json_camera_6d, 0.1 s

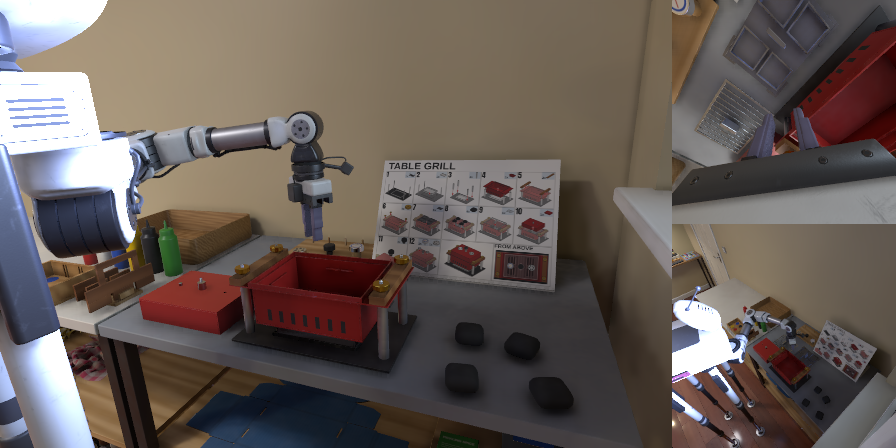R -49 19 910, 6 96 28, 50 21 -84, 28. Base. Camera 423, -6 -96 -28
{"arm": {"position": [-0.049, 0.019, 0.910], "rotation": [0.863, -0.191, 0.468, 0.501, 0.213, -0.839], "gripper": 0.028}, "base": [0.000, 0.000, 0.000]}

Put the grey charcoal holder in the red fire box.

{"arm": {"position": [-0.021, 0.026, 0.926], "rotation": [0.769, -0.222, 0.600, 0.637, 0.177, -0.750], "gripper": 0.028}, "base": [0.000, 0.000, 0.000]}
